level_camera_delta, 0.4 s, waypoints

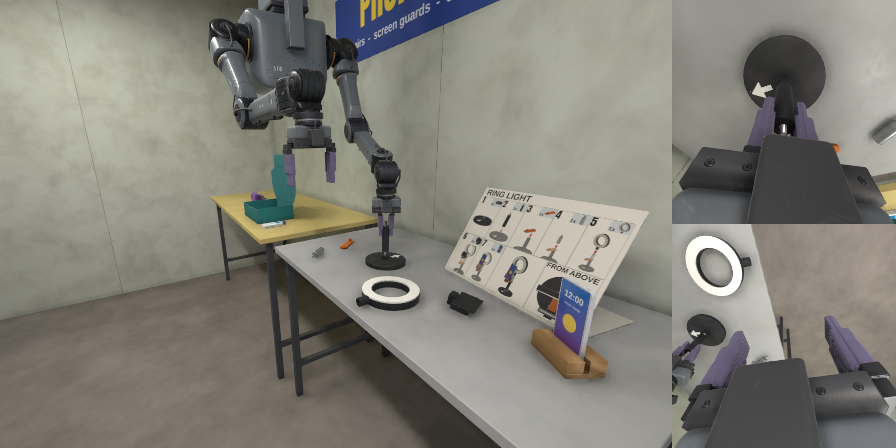R -62 80 741, 0 100 0, -87 0 -49, 94. L 165 302 1025, 0 100 0, -100 0 8, 24. Base. Camera 417, -1 25 97, 100 3 0

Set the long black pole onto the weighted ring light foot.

R500500500 L500509500500500500476
